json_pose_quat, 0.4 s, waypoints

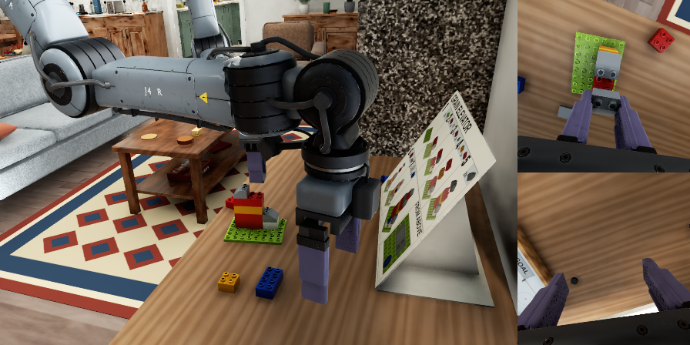R 600 -239 958, 0 0 -100, 0 100 0, 94. L 309 78 888, 0 0 -100, -34 94 0, 31. Base. Camera 743 -628 1266, -48 78 -41, 86 50 -5
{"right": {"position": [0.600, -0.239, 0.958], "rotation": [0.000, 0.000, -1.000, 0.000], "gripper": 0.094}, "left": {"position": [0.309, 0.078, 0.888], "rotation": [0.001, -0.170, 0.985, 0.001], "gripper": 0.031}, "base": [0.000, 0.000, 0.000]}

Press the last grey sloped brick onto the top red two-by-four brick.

{"right": {"position": [0.601, -0.240, 0.958]}, "left": {"position": [0.304, 0.074, 0.878], "rotation": [-0.001, -0.172, 0.985, 0.001], "gripper": 0.000}}
